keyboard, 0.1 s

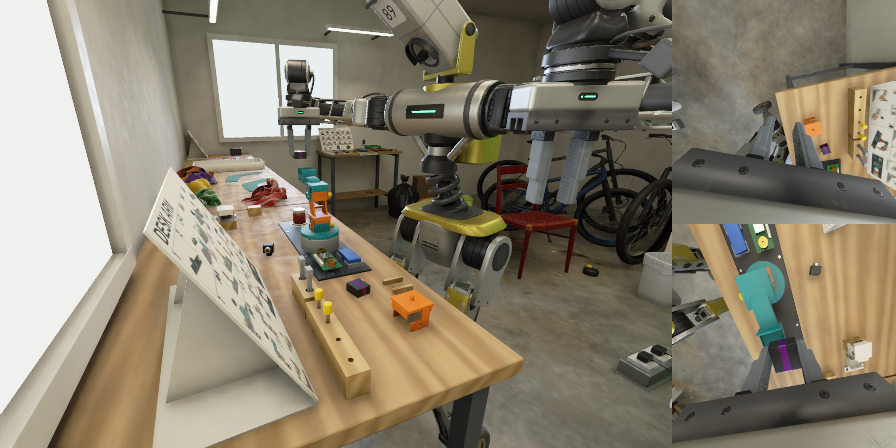R -106 86 916, -1 100 -1, -95 -2 -31, 35. L 260 85 366, 0 100 1, -100 0 5, 26. Base. Camera 352, 0 32 95, 100 1 0

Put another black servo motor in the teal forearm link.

R> d4 f9 w1 q1 x10
